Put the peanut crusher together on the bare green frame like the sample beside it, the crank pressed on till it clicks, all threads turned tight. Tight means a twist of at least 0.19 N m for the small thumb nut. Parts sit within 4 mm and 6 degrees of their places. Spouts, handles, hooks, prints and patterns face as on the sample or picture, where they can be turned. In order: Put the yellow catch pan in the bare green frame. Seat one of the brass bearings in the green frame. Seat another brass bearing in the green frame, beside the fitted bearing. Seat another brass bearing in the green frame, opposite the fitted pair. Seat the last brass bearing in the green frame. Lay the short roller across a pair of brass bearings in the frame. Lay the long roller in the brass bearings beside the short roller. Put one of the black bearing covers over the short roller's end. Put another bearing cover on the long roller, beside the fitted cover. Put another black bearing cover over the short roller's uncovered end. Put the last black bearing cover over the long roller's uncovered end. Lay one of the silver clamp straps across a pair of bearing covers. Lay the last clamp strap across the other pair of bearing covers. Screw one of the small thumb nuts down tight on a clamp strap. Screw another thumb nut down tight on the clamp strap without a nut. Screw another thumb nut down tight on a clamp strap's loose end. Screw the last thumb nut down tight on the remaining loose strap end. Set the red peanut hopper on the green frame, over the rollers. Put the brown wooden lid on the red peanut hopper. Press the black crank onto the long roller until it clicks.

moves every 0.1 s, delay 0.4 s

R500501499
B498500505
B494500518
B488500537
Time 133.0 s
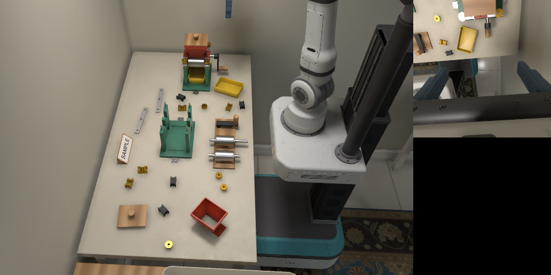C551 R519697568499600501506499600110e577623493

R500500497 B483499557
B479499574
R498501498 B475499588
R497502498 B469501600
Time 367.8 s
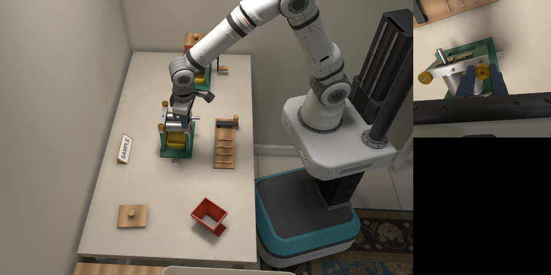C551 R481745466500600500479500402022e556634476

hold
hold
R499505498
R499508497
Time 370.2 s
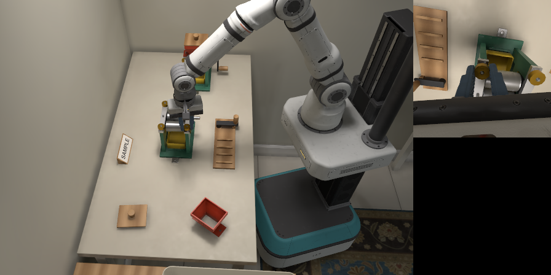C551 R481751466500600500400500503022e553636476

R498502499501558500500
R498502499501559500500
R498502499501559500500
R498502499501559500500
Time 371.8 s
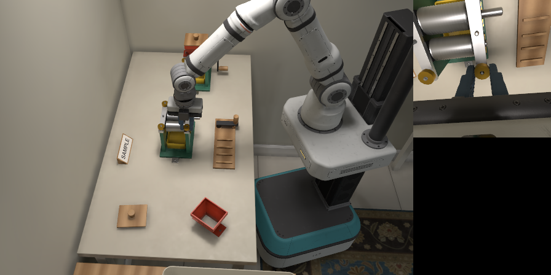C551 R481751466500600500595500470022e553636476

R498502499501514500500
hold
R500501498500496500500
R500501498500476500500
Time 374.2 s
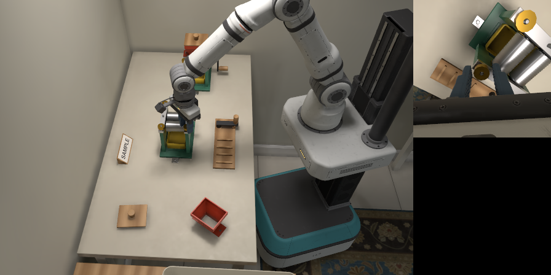C551 R480751466500600500416500555032e552636476

R499502498500443499500
R499501498500442500500
R499502499500442500500
R500501499500443500500
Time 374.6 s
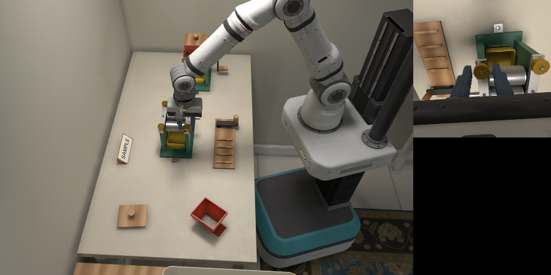C551 R481751466500600500401500484032e553636476

R499501499500447499468
R499502498500467499500
R499502499500488500500
hold
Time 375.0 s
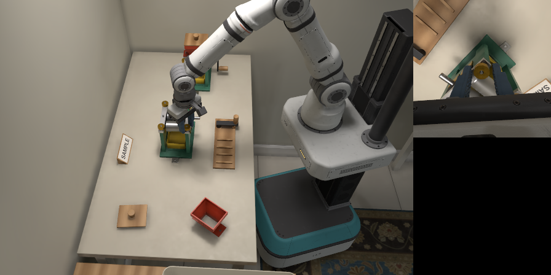C551 R481751466500600500447500415032e553636476

R499502498500500500500
hold
hold
hold
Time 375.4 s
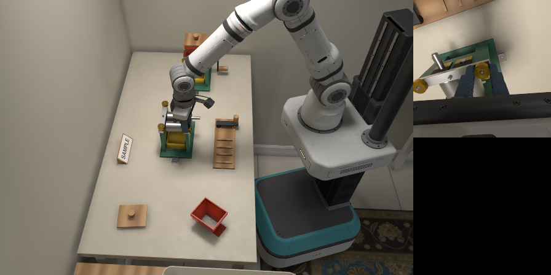C551 R480751466500600501474500403023e552636476

R499502498500524500500
R499502498500547500500
R499502498500557500500
R499502498501558500500
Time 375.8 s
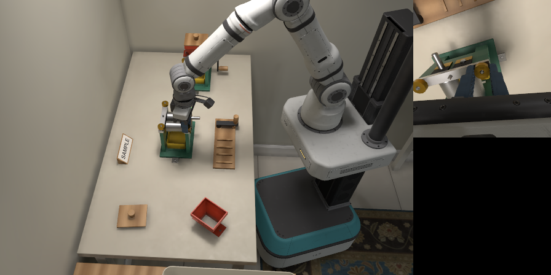C551 R480751466500600500474500403023e552636476

R499502498501558500500
R499502498501557500500
R498502497500558500500
R498502497500558500500
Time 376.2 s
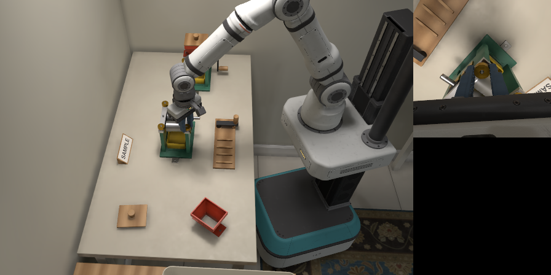C551 R481751466500600500415500447023e552636476

R498502498501558501500
R498502498501558501500
R498502498501558500500
R498502498501558500500
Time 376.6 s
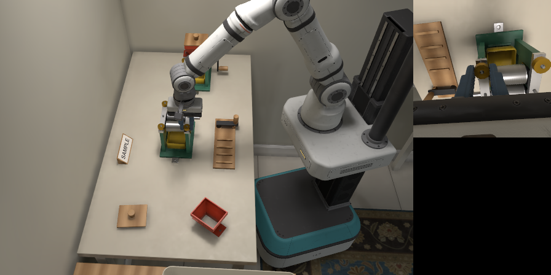C551 R481751466500600500404500528022e552636476

R497502498501558501500
R497502499501558501500
R497502499501558501500
R497502499501558501500
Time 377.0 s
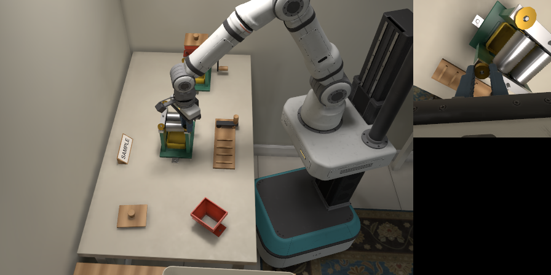C551 R481751466501600500467500595022e552636476

R497502499501558500500
R497502499501557500500
R498502499501557500500
R498502499501558500500
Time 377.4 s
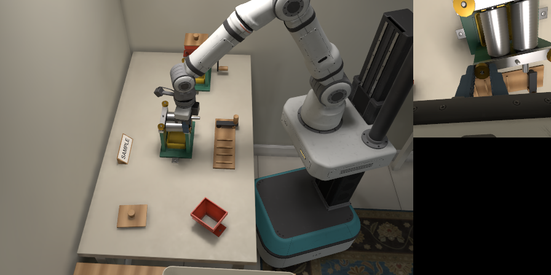C551 R481751466500600500540500592022e552636476

R498502499501558500500
R498502499501558500500
R498502500501558500500
R498502500501558500500
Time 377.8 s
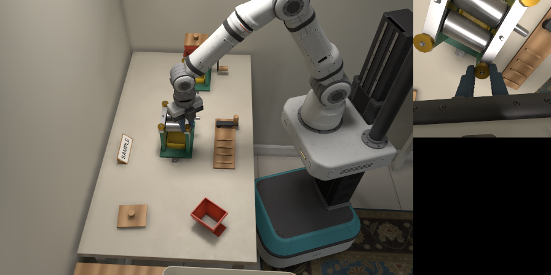C551 R481751466500600499595500532022e553636476

R498502499501558500500
R498502499501554500510
R499502499501535500500
hold
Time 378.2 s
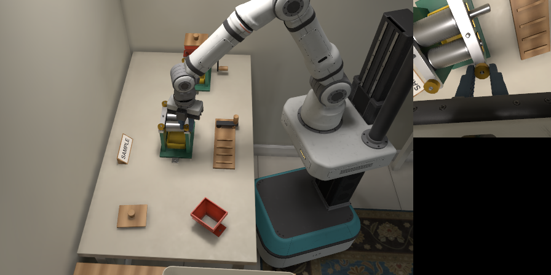C551 R481751466500600499587500450022e553636476

hold
R499501499501496500500
R499501499500477500500
R499502499500456499500
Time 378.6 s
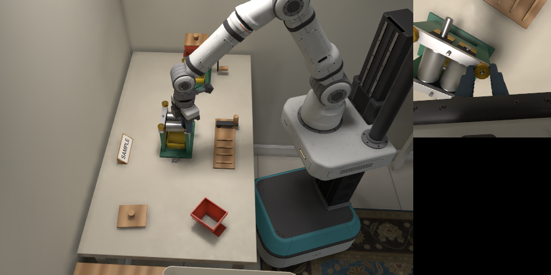C551 R481751466500600500550500414032e553636476

R499502499500445499500
R499502498500443500500
R500501499500443500500
R500501499500443500500
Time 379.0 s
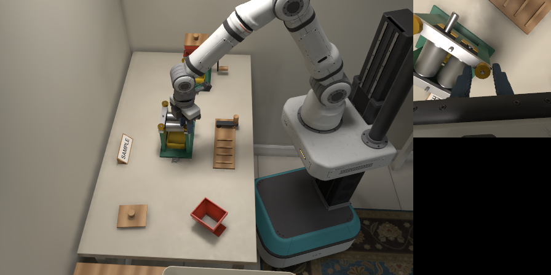C551 R480751466500600500576500435032e552636476

R499502499500442500500
R499502498500442499500
R500502498500443499500
R500502498499443499500
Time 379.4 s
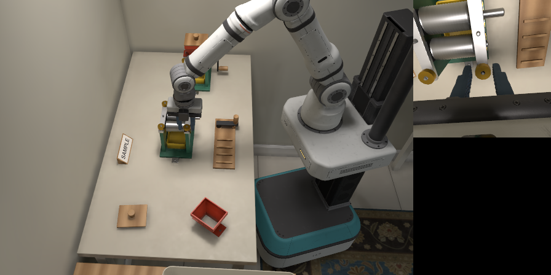C551 R480751466499600500597500524032e552636476

R499502499499443500500
R499501499500443500500
R499501499500443500500
R499501499500443500500
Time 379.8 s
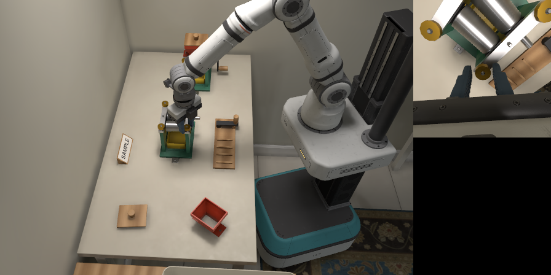C551 R481751466500600500546500589032e552636476

R499502499500443500500
R500502498500443500500
R500502498500443499500
R499501499500443499500
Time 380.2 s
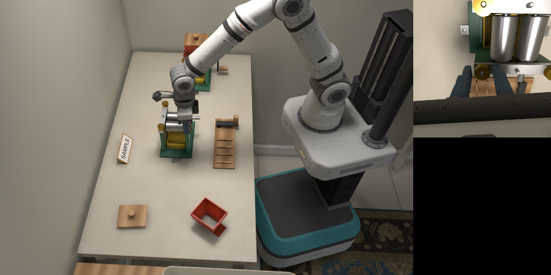C551 R480751466500600500475500597032e552636476

R499502499500443500500
R500502499500443500500
R500501499500443500500
R499501498500443500500
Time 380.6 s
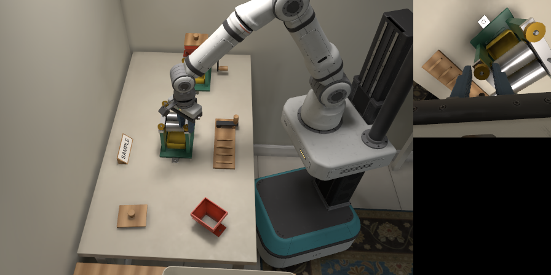C551 R480751466500600500411500545032e552636476

R499502498499443500500
R499502499500442499500
R499502499500443500500
R499502498500447500468
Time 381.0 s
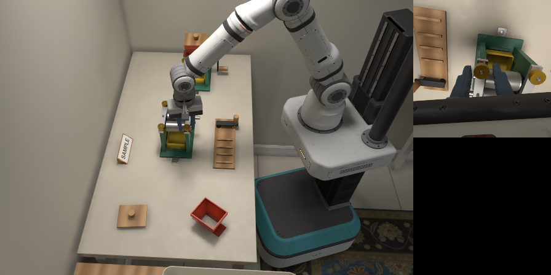C551 R480751466500600500407500463032e552636476

R500501499500466500500
hold
hold
R499502498500500500500
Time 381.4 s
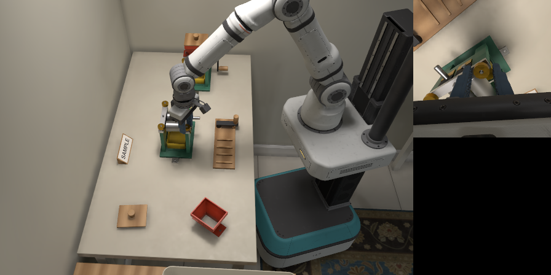C551 R480751466500600500464500407032e552636476

hold
hold
hold
R499502498500524500500
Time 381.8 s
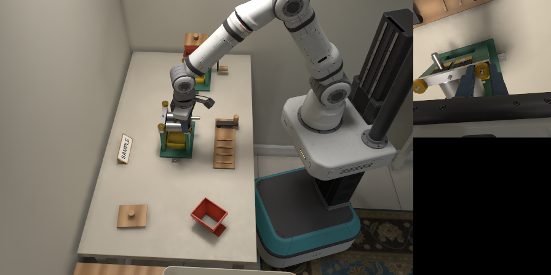C551 R480751466500600500475500403022e552636476

R499502498500547500500
R499502498500557500500
R499502498500558500500
R499502498501558500500
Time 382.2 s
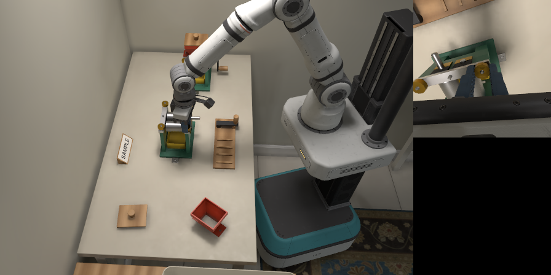C551 R480751466500600500463500407022e552636476

R499502498501558500500
R498502497501558500500
R498502497501558500500
R498502497501558500500
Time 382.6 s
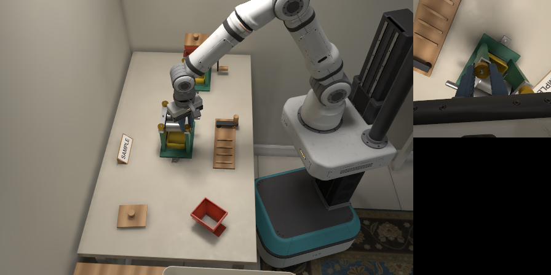C551 R481751466500600500406500466022e552636476

R497502497500558500500
R497502498500558501500
R497502498501558501500
R497502498501558500500
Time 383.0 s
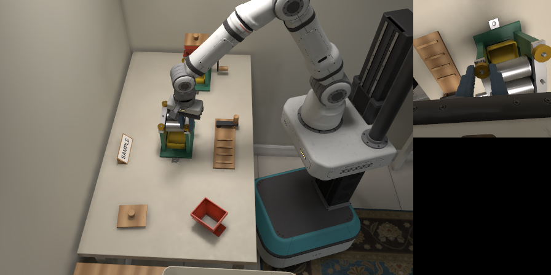C551 R481751466500600500412500548022e552636476

R497502498501558501500
R497502499501558501500
R497502499501557501500
R497502499501558500500
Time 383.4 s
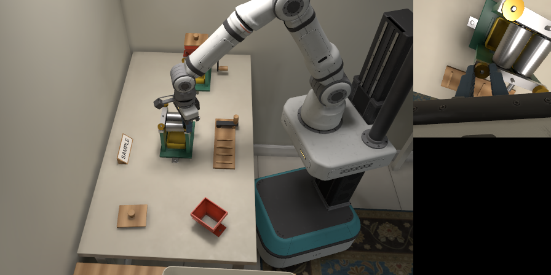C551 R481751466501600500488500599022e552636476

R497502499501558500500
R497502500502558500500
R497502500502558500500
R497502500501558500500
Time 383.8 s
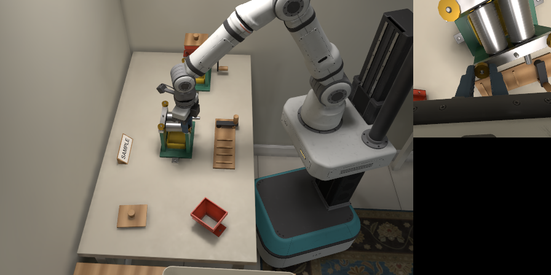C551 R481751466500600499558500582022e552636476

R498502500501558500500
R498502500501558500500
R498502500501558500500
R499502500502558500500
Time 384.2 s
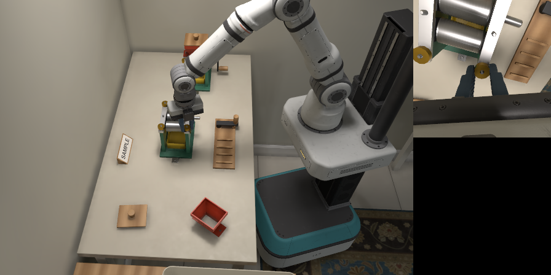C551 R481751466500600499600500501022e552636476

R499502500502554499510
R499502500501534499500
R499502500501513500500
hold
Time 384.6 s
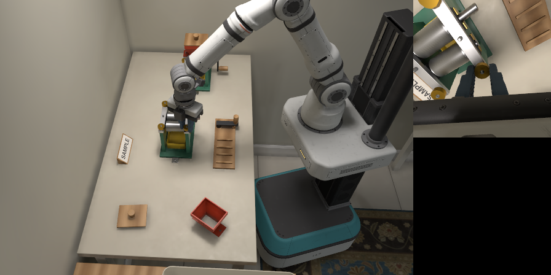C551 R481751466499600500574500433022e552636476

R500501498500496500500
R500501498500476500500
R499502499500454500500
R499502499500444500500
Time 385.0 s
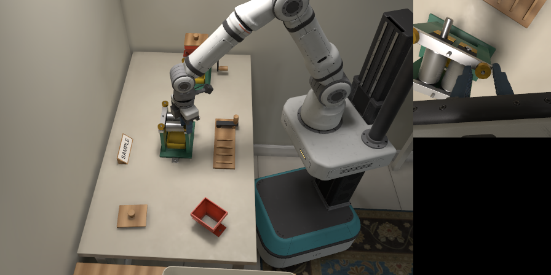C551 R480751466500600500550500413032e552636476

R499502499500442499500
R500501499500442499500
R499502498500442500500
R499502498499442500500
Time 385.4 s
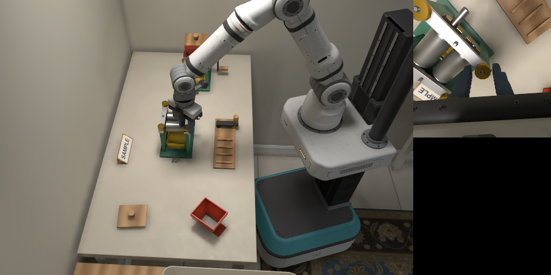C551 R480751466499600500588501453032e552636476

R500501498499442499500
R499501499500442499500
R499502499500442500500
R500502499500443500500
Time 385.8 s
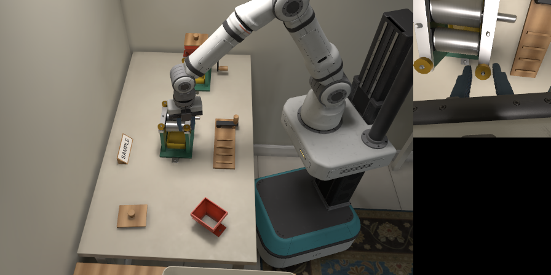C551 R480751466500600500593500536032e552636476

R500502499500443500500
R499501498500442500500
R499501498500442500500
R499502499500442499500
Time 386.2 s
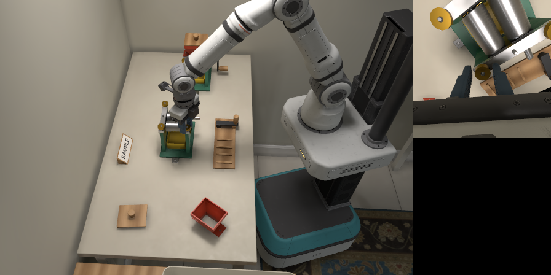C551 R481751466500600500534500594032e552636476

R499502499500442499500
R499502499500442500500
R500501498499442500500
R500501498500442500500
